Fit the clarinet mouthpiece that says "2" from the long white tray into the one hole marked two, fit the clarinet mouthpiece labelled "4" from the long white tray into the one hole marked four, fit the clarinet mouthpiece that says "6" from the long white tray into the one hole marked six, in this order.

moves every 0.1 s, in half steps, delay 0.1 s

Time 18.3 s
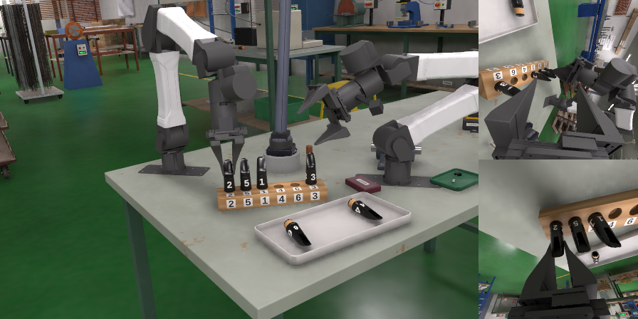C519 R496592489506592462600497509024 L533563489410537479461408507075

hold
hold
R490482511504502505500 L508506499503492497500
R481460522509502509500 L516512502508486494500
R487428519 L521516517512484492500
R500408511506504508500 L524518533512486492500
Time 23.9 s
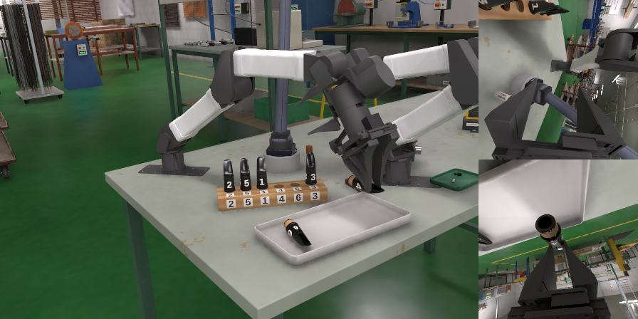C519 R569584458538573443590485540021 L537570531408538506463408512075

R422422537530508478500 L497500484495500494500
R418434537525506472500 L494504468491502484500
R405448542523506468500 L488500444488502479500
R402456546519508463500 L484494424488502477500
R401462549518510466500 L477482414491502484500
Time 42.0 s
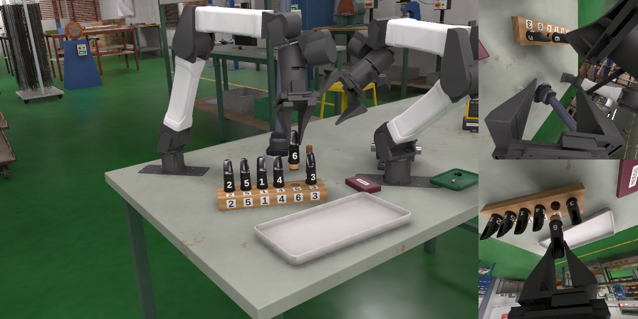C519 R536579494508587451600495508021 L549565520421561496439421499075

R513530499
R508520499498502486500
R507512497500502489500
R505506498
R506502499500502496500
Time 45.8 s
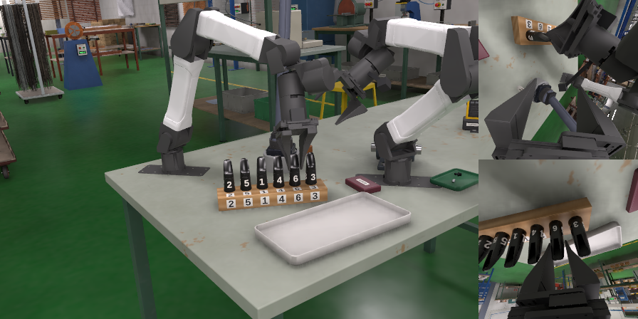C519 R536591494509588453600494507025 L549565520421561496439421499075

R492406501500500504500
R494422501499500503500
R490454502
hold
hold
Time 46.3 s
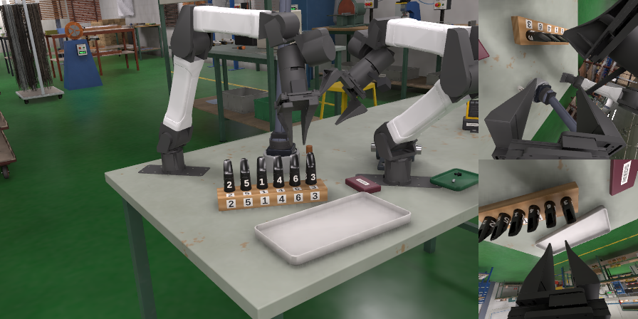C519 R537576493511587452599492507025 L549565520421561496439421499075

R478476523507502510540
R474448536511506510540
R483424536509506505540
R494422531507506501529
R494446525505504502500
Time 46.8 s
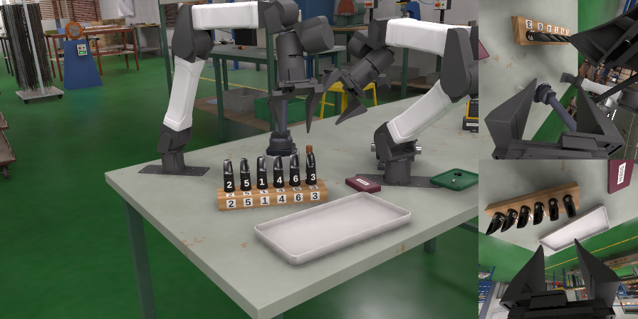C519 R537567496510588454599492506065 L549565520421561496439421499075

hold
hold
hold
hold
hold
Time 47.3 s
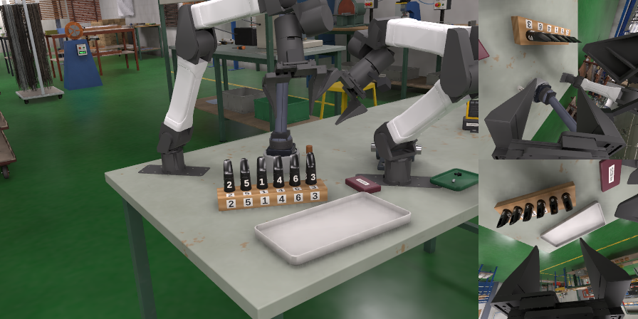C519 R536562498509589455600492505075 L549565520421561496439421499075

hold
hold
hold
hold
hold
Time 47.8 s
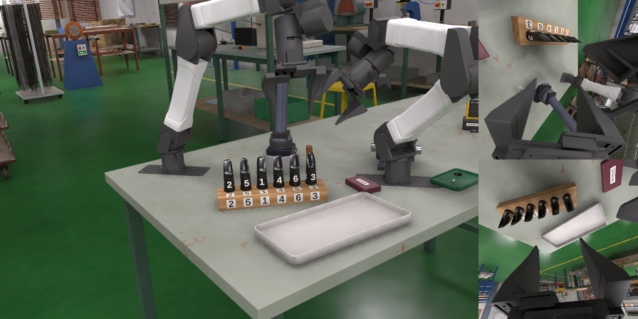C519 R536562498509589455600493505075 L549565520421561496439421499075

hold
hold
hold
hold
hold
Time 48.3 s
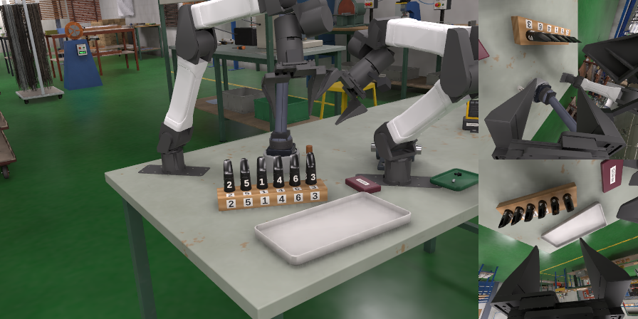C519 R536562498509589455600493505075 L549565520421561496439421499075

done
